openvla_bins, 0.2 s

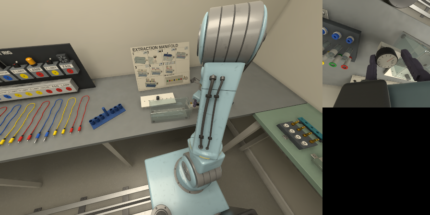R 234 -45 673, 0 61 79, -71 55 -43, 52. Base. Head -15 52. Camera 608, 0 -62 -79

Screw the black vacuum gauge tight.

128 126 130 128 114 110 183 128 128 128 128 128
